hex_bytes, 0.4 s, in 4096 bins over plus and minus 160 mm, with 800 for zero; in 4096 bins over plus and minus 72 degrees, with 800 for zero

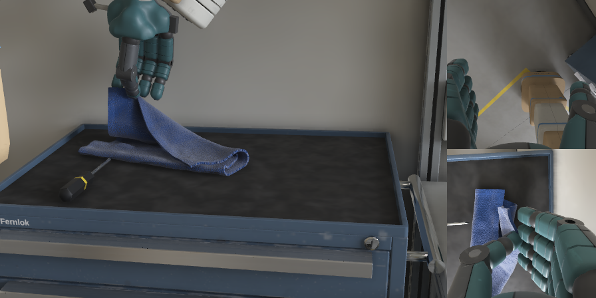R -184 281 1256, -14 98 14, 28 -10 96, 0, tips 0 -12 179, 43 5 183, 14 5 183, -14 5 183, -43 5 183. L -933 310 863, 0 100 0, 83 0 57, 156, tips 0 97 180, 43 -93 183, 14 -93 183, -14 -93 183, -43 -93 183. Camera 407, -1 32 95, 100 3 0

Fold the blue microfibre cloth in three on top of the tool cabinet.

7EA8017D176E88490AFFF8008008008008008008008008008008008008008008007FF8027FF800800800000800800800800800800800800800800800800800800800
